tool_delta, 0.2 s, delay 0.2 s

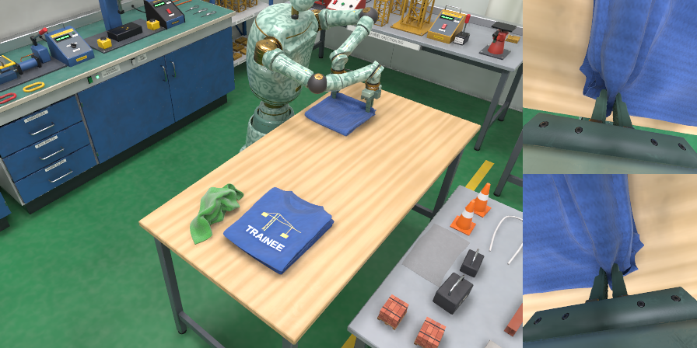R 527 1188 1897, 2 100 -2, 67 0 74, 9. L 377 1189 2036, 1 100 -2, -67 -1 -75, 12. Base. Camera 2033, -1 65 76, 100 1 0

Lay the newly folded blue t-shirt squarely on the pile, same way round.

R499491460500495500497 L501508460500505501496 B500500500
